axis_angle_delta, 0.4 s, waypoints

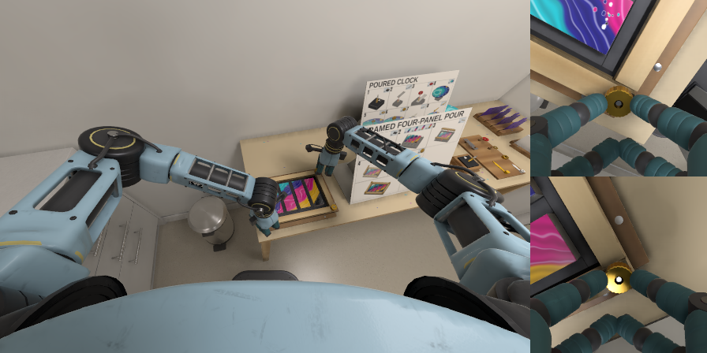R 539 -237 43, 0 0 -100, 97 -25 0, 15, tips 19 -15 131, 19 16 131, -19 5 127, -19 -8 128. L 314 3 42, 0 0 -100, -76 -65 0, 15, tips 18 16 130, 19 -16 131, -19 -6 127, -19 7 127. Base. Head 0 57. Camera 124 -1 646, 54 0 -84, 0 -100 0

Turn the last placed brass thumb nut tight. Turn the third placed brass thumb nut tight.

right position: -1.3 1.3 0.0; rotation: -0.01 0.00 -1.00 61.2; gripper: 0.1; thumb: 0.0 1.1 -0.4; index: 0.0 -1.8 -0.7; middle: 0.0 -0.7 -0.3; ring: 0.0 0.6 -0.3
left position: 1.9 0.3 0.1; rotation: 0.00 0.00 -1.00 60.5; gripper: 0.1; thumb: 0.0 -1.0 -0.4; index: 0.0 1.6 -0.7; middle: 0.0 0.6 -0.3; ring: 0.0 -0.6 -0.3
base: 0.0 0.0 0.0
head: 0.1 -0.1
